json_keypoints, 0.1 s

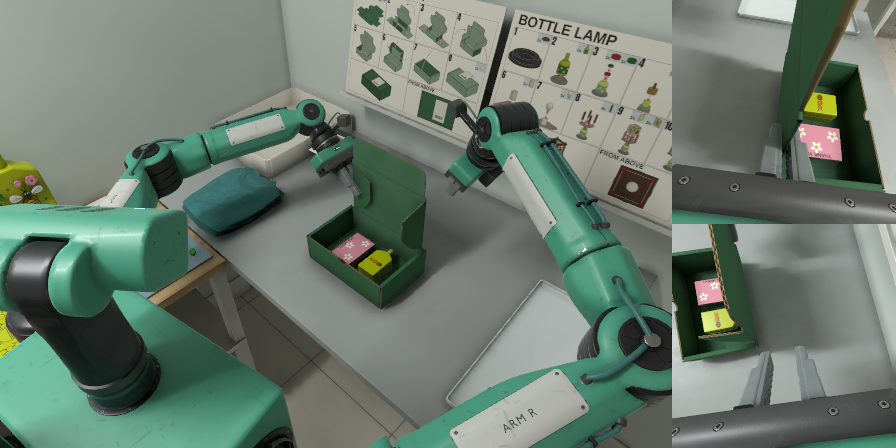R 706 -129 256, 26 40 -88, 95 -24 17, 24. L 712 110 141, -17 -76 -62, -98 22 0, 6. Base. Camera -18 -377 837, 59 45 -67, 57 -82 -5
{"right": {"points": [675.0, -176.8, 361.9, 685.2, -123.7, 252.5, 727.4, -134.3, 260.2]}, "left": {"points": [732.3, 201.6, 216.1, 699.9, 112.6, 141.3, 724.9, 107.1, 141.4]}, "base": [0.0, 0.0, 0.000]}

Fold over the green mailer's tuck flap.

{"right": {"points": [683.9, -95.1, 389.6, 700.8, -73.7, 270.6, 742.1, -83.9, 282.9]}, "left": {"points": [732.2, 202.3, 215.4, 702.9, 112.8, 140.3, 722.5, 108.6, 140.4]}}
